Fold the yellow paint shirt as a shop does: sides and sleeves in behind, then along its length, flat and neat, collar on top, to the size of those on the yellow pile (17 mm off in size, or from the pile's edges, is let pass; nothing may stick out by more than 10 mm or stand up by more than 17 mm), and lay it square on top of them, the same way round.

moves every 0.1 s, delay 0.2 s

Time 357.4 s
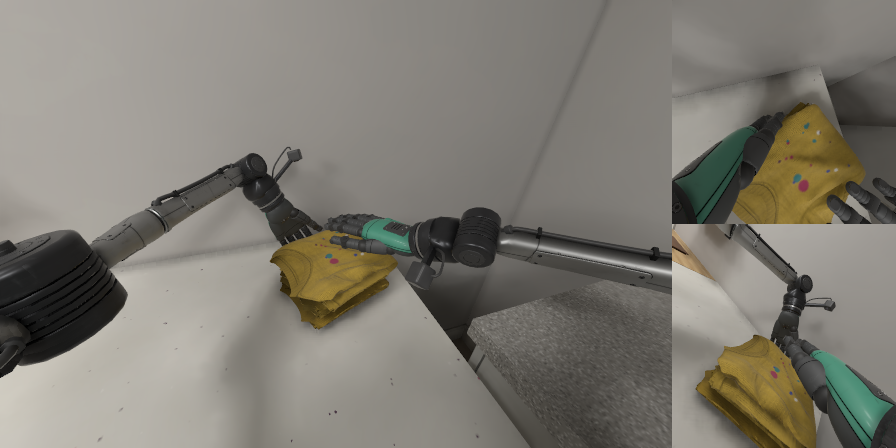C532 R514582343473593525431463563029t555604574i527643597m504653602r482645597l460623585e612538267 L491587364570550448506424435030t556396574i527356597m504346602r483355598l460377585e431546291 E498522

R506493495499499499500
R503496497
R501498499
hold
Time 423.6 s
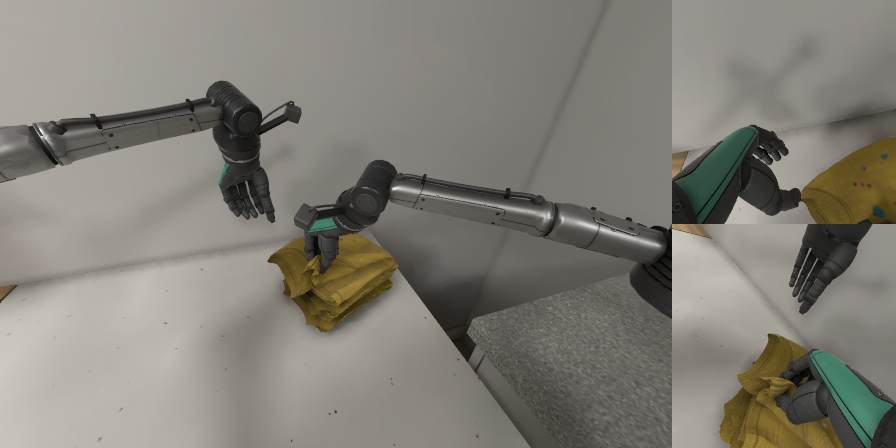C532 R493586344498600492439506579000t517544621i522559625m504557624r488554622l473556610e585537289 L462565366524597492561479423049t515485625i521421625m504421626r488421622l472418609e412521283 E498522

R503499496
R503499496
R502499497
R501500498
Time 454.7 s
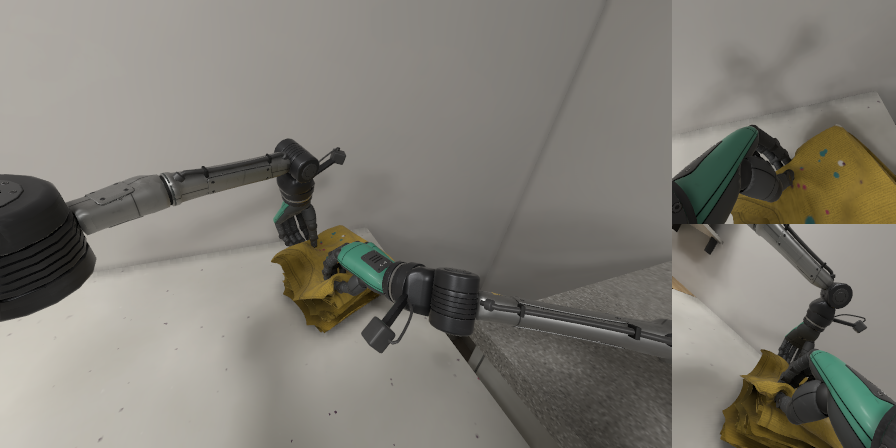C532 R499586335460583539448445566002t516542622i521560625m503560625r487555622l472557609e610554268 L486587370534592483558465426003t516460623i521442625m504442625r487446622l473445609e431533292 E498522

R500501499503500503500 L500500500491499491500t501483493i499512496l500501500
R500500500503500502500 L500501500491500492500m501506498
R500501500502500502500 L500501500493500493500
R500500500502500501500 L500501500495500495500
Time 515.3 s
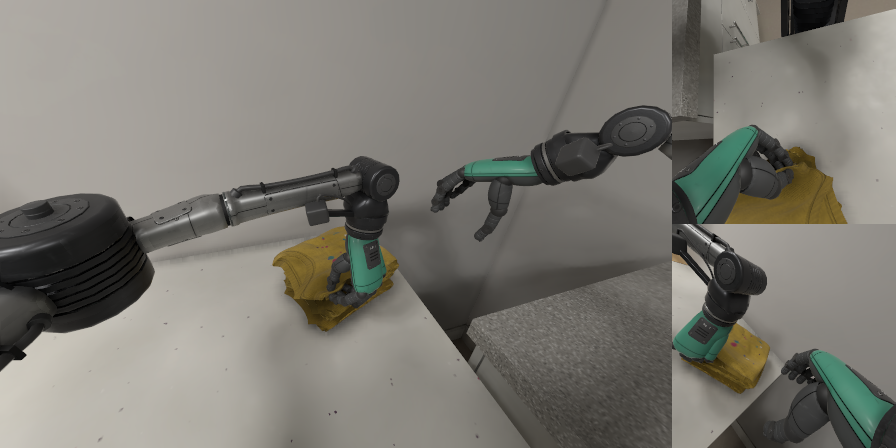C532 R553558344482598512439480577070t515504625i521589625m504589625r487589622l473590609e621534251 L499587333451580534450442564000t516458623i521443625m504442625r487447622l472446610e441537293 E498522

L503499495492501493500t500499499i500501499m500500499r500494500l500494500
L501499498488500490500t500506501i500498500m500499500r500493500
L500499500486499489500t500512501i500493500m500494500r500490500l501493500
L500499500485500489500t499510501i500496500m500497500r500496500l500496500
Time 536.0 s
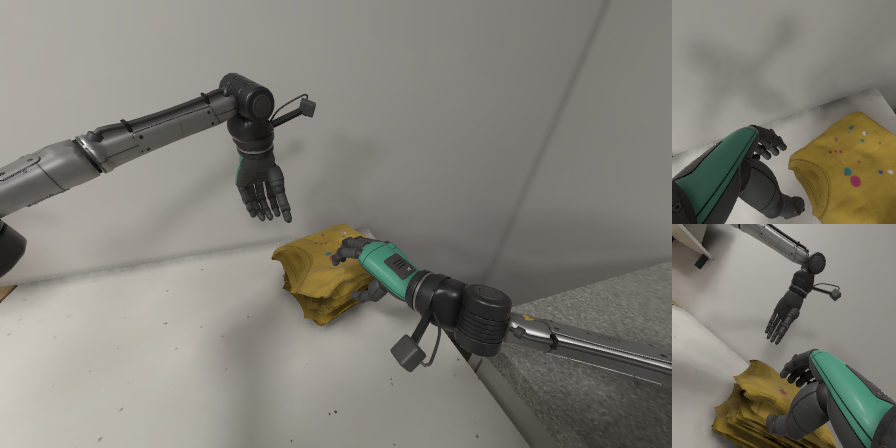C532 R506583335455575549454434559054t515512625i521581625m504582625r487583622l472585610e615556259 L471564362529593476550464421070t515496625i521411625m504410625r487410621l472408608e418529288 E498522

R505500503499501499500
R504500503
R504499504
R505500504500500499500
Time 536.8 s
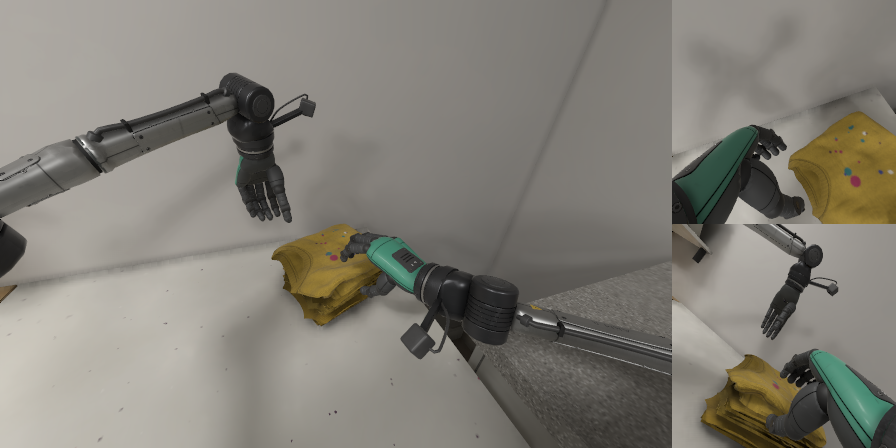C532 R510583337457576548453435560054t515512625i521581625m504582625r487583622l472585610e616554258 L471564362529593476550464421070t515496625i521411625m504410625r487410621l472408608e418529288 E498522

R505501503
R505501503
R505501503
R504501503
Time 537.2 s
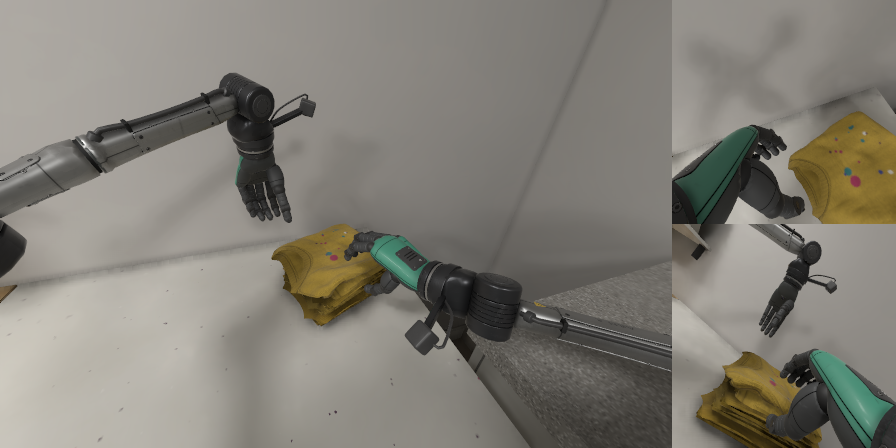C532 R512583339458577549453436560054t515512625i521581625m504582625r487583622l472585610e617554258 L471564362529593476550464421070t515496625i521411625m504410625r487410621l472408608e418529288 E498522

R504502503
R504503503
R504503503
R504503503
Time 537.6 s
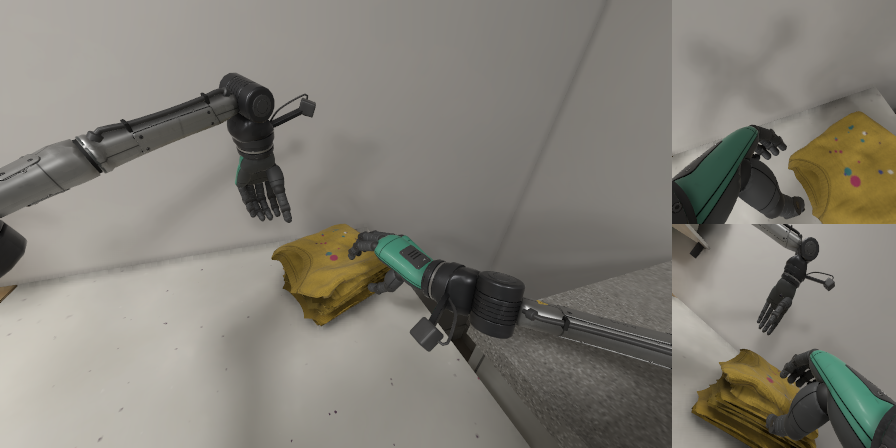C532 R514584340458577549453436560054t515512625i521581625m504582625r487583622l472585610e617554257 L471564362529593476550464421070t515496625i521411625m504410625r487410621l472408608e418529288 E498522

R504503502
R504504502
R502505501
R501505501
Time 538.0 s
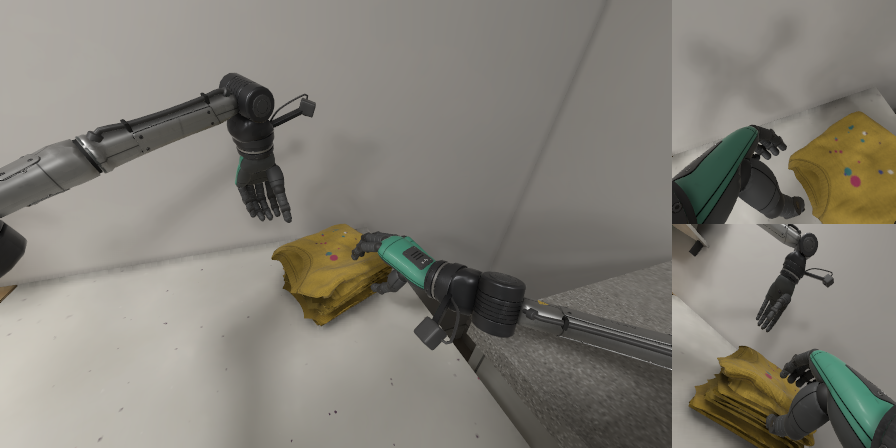C532 R515586341458577549453436560054t515512625i521581625m504582625r487583622l472585610e617554256 L471564362529593476550464421070t515496625i521411625m504410625r487410621l472408608e418529288 E498522

R500506500
R500506500
R500506500
R500505500
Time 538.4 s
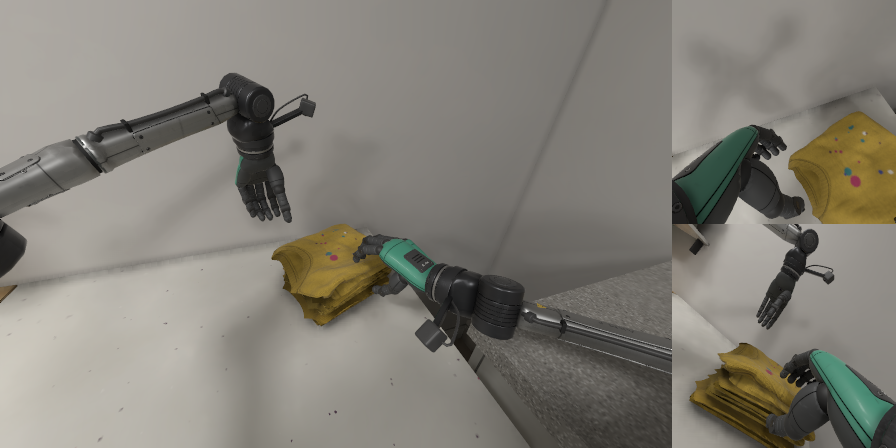C532 R516588341458577548453436560054t515512625i521581625m504582625r487583622l472585610e617555256 L471564362529593476550464421070t515496625i521411625m504410625r487410621l472408608e418529288 E498522

R499505500
R499505500
R500506500
R500506501e499500502
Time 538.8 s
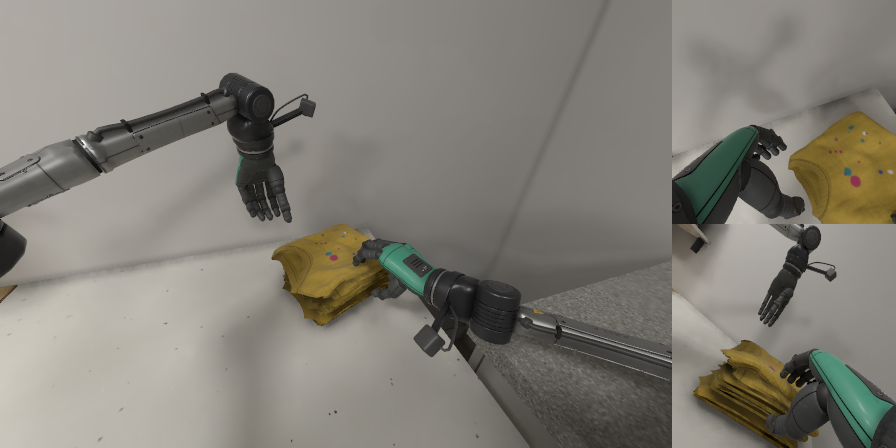C532 R516590342458576549453436560054t515512625i521581625m504582625r487583622l472585610e617557256 L471564362529593476550464421070t515496625i521411625m504410625r487410621l472408608e418529288 E498522

R500506501
R499505500
R500505500
R500504500
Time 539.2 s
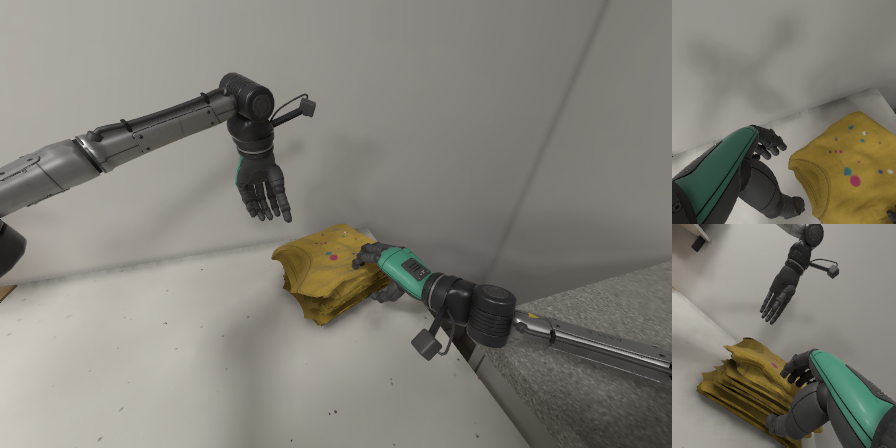C532 R516593342458576549453436560054t515512625i521581625m504582625r487583622l472585610e616558257 L471564362529593476550464421070t515496625i521411625m504410625r487410621l472408608e418529288 E498522

R500503500
hold
R500501500
hold
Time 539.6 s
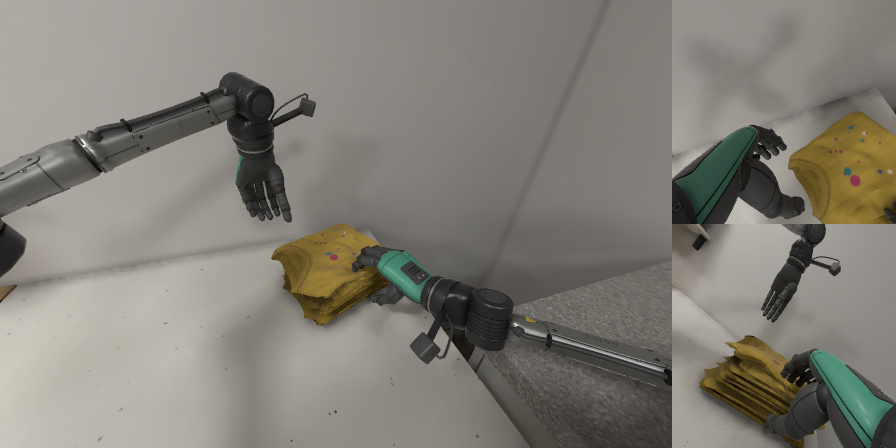C532 R515594342458576549453436560054t515512625i521582625m504582625r487583622l472585610e616558257 L471564362529593476550464421070t515496625i521411625m504410625r487410621l472408608e418529288 E498522

hold
hold
R499500499
R499501499m501500501
R499502499i499501501
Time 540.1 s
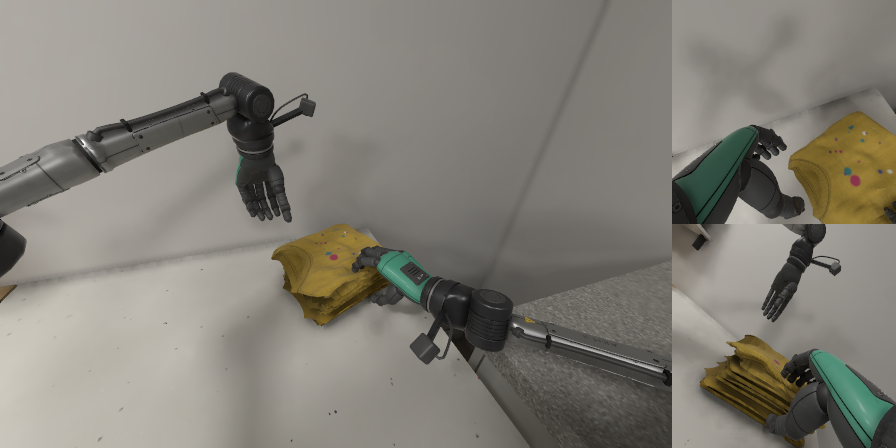C532 R515595342458576549453436560054t515512625i521582625m504582625r487583622l472585610e616559257 L471564362529593476550464421070t515496625i521411625m504410625r487410621l472408608e418529288 E498522

R500502499
R500502499
R500502500i500499500
R500502500m499499499
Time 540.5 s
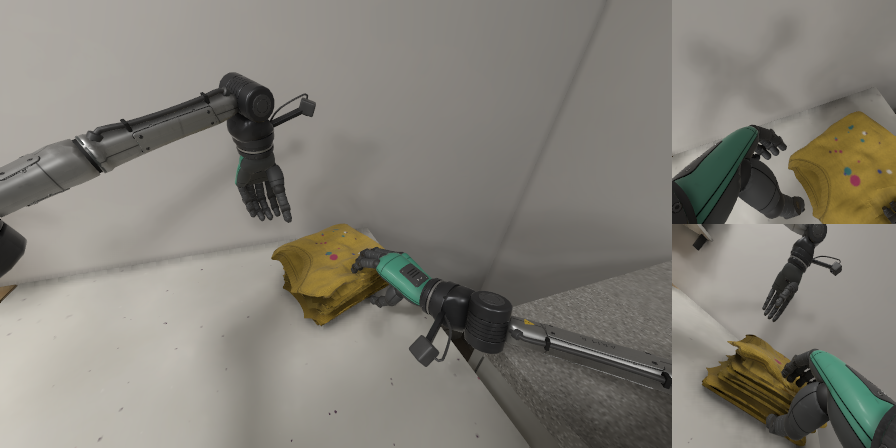C532 R515595341458576549453435560055t515512625i520583626m505582626r487583622l472585610e616559256 L471564362529593476550464421070t515496625i521411625m504410625r487410621l472408608e418529288 E498522

R500502500i501499499
R500502500
hold
Ri500499500
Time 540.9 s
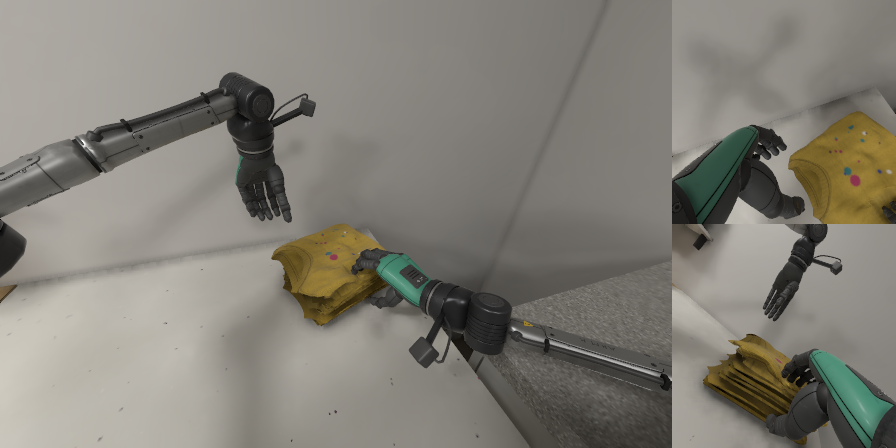C532 R515596342458576549453435560055t515512625i521583625m504582625r487583622l472585610e616560256 L471564362529593476550464421070t515496625i521411625m504410625r487410621l472408608e418529288 E498522

hold
Ri500498500r500499499
Rm500498500
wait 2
R500495500499499500500i500498500
R500490500
R500485500
R499483500i500500501r500500501
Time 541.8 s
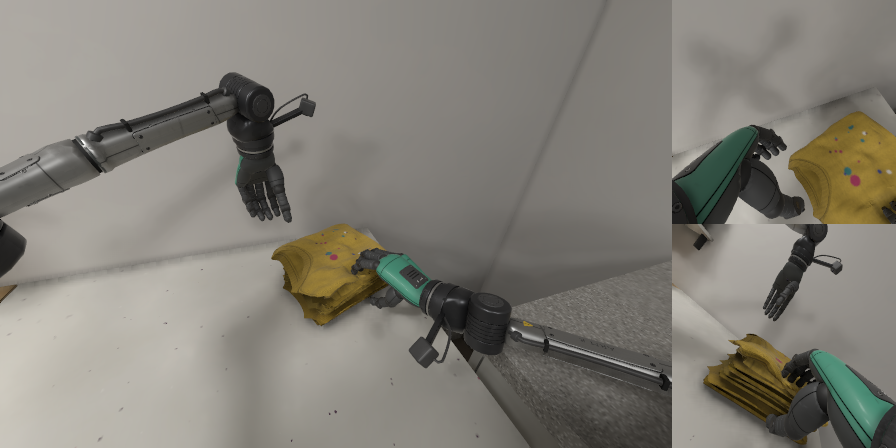C532 R515595342457577548452436560054t515512625i521581625m504581625r487582621l472585610e616558257 L471564362529593476550464421070t515496625i521411625m504410625r487410621l472408608e418529288 E498522

R498482498i500501500m500501500
R496484495
R492487491
R487490488
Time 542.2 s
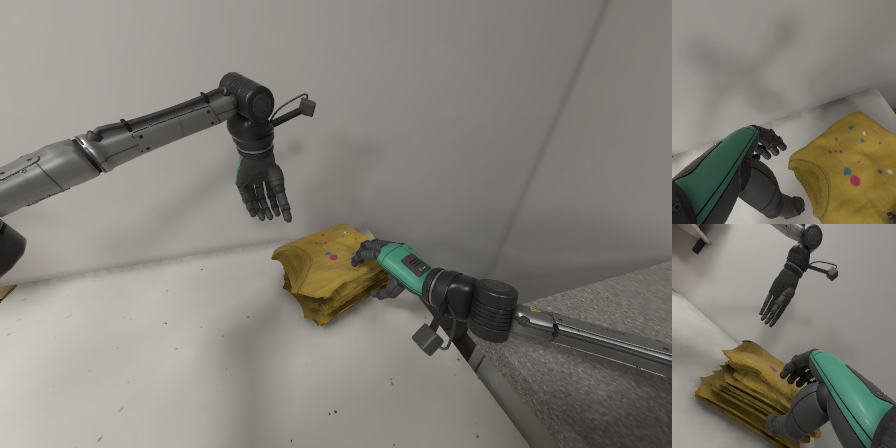C532 R515588341457577548452436560054t515512625i521581626m504581625r487582622l472585610e617554257 L471564362529593476550464421070t515496625i521411625m504410625r487410621l472408608e418529288 E498522

R484494486
R483497486
R487500488
R490501491
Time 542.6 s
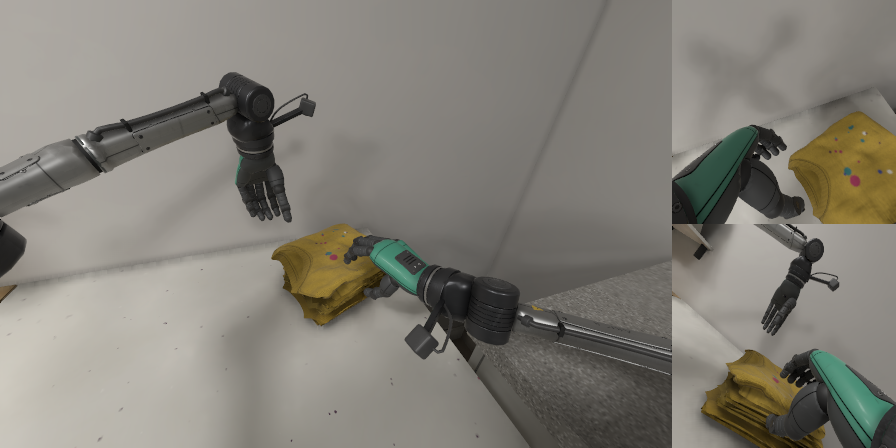C532 R510585336457577548452436560054t515512625i521582625m504582625r487582622l472585610e616555259 L471564362529593476550464421070t515496625i521411625m504410625r487410621l472408608e418529288 E498522

hold
hold
hold
R500501499
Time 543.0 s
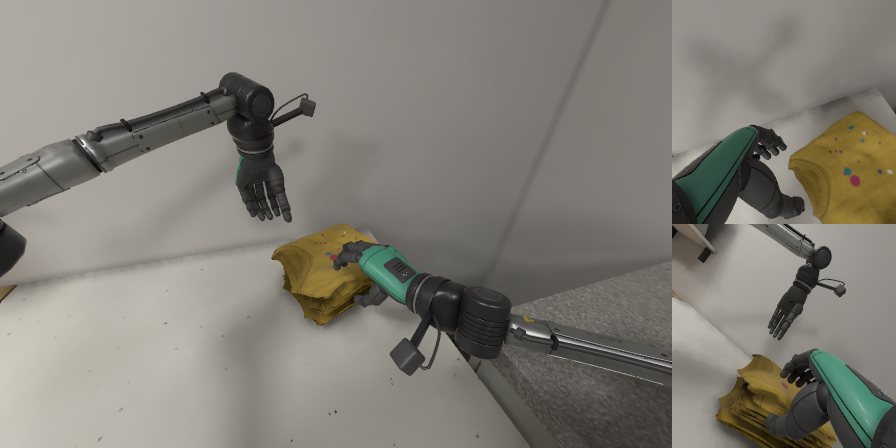C532 R506585334457577548452436560054t515512625i521582625m504582625r487582622l472585610e615556260 L471564362529593476550464421070t515496625i521411625m504410625r487410621l472408608e418529288 E498522

R499503499
R499505498500501500500
R499506499
R499505499
R499505500
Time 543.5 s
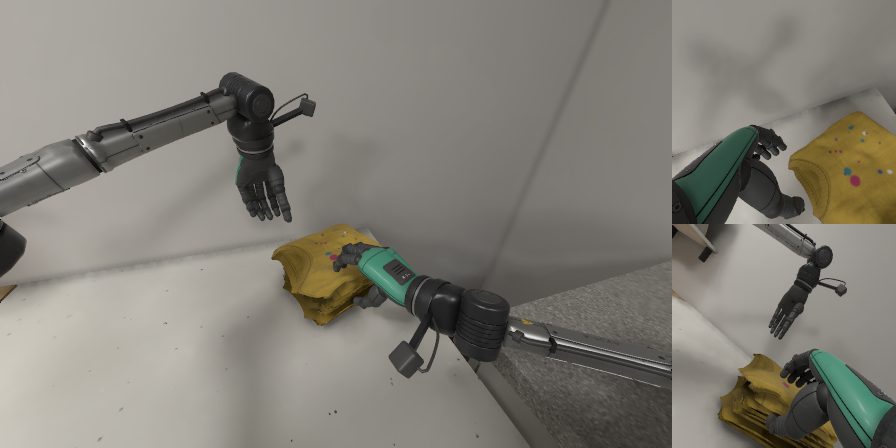C532 R506587333458577548453436561054t515512625i521582625m504582625r487582622l472585610e615557259 L471564362529593476550464421070t515496625i521411625m504410625r487410621l472408608e418529288 E498522

R499506500
R499506501
R499506501
R499506501
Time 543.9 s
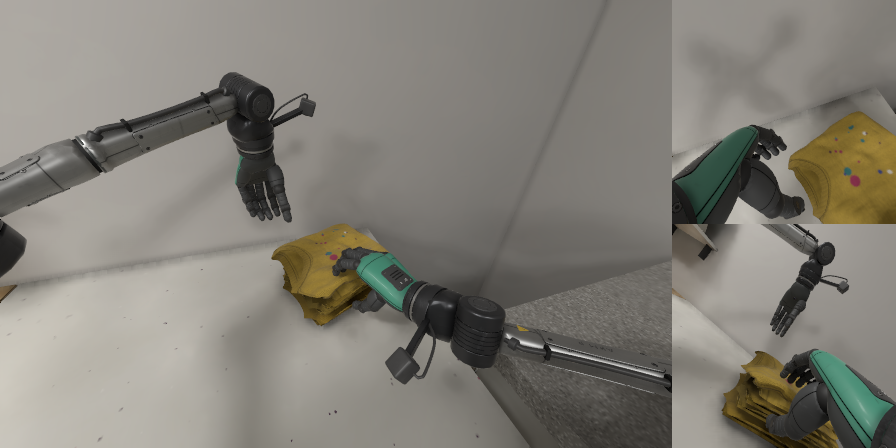C532 R506589333458577548453436561054t515512625i521582625m504582625r487582622l472585610e614559260 L471564362529593476550464421070t515496625i521411625m504410625r487410621l472408608e418529288 E498522

R499506501
R499505501e499500502
R499505501
R500505501
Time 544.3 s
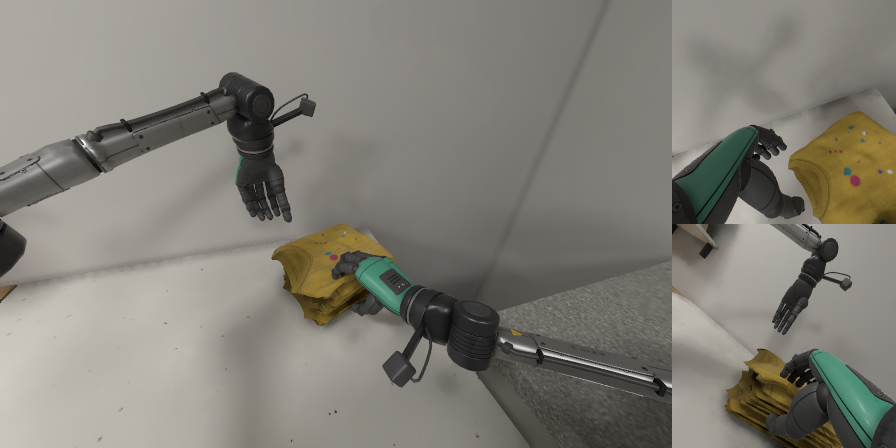C532 R505592334458577548453436561054t515512625i521582625m504582625r487582622l472585610e614560260 L471564362529593476550464421070t515496625i521411625m504410625r487410621l472408608e418529288 E498522

R500506500
R500505500
R499504500
R500503500
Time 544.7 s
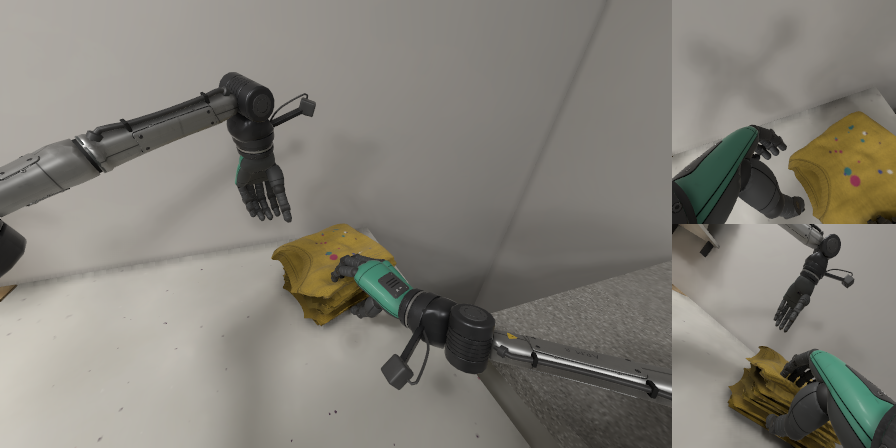C532 R505594334458577548453436561054t515512625i521582625m504582625r487582622l472585610e613561260 L471564362529593476550464421070t515496625i521411625m504410625r487410621l472408608e418529288 E498522

R500502500
hold
hold
hold
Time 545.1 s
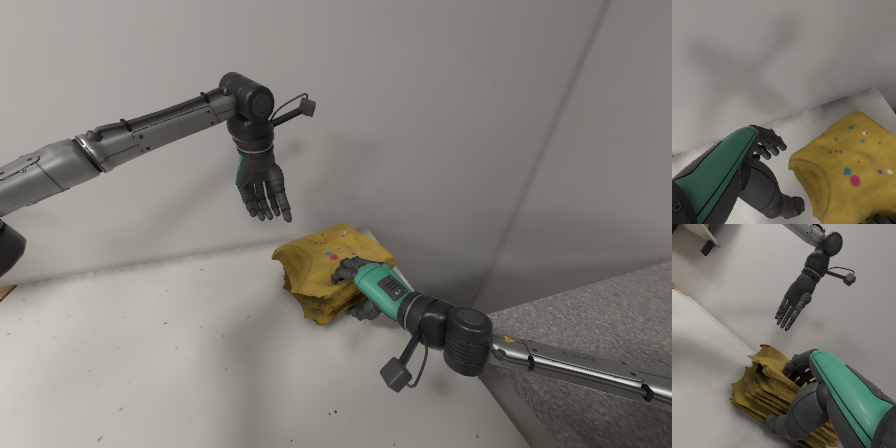C532 R505595334458577548453436561054t515512625i521582625m504582625r487582622l472585610e613562260 L471564362529593476550464421070t515496625i521411625m504410625r487410621l472408608e418529288 E498522

R500495500
R500490500
R500485500
R500483500
R501481499
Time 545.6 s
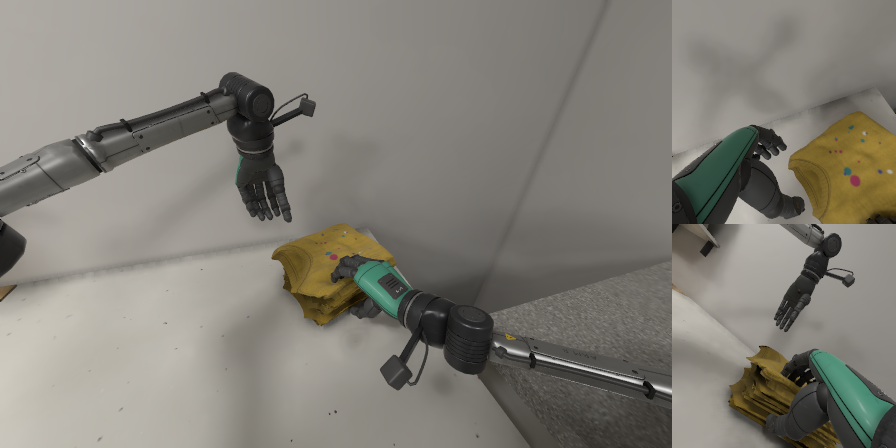C532 R505592334458577548453436561054t515512625i521582625m504582625r487582622l472585610e613560260 L471564362529593476550464421070t515496625i521411625m504410625r487410621l472408608e418529288 E498522

R503481497
R506483495
R509485494
R512486493499499499500
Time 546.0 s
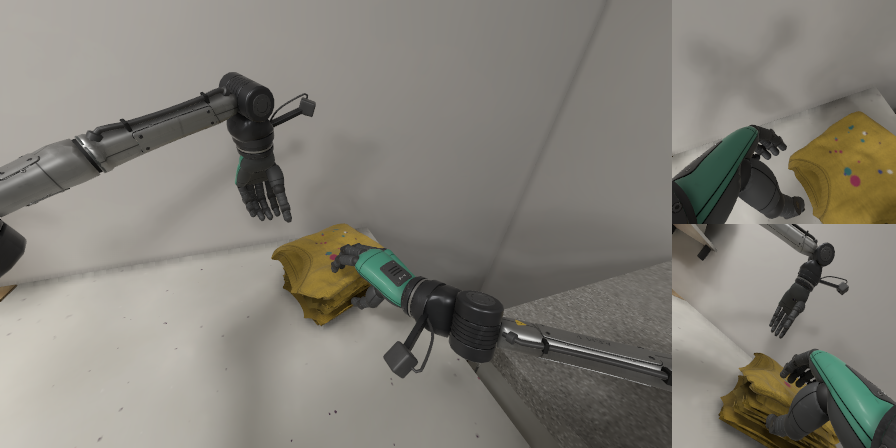C532 R506585334458577548453436561054t515512625i521582625m504582625r487582622l472585610e615556260 L471564362529593476550464421070t515496625i521411625m504410625r487410621l472408608e418529288 E498522

R515486491
R518487490498500498500
R521488489
R522489489498500498500
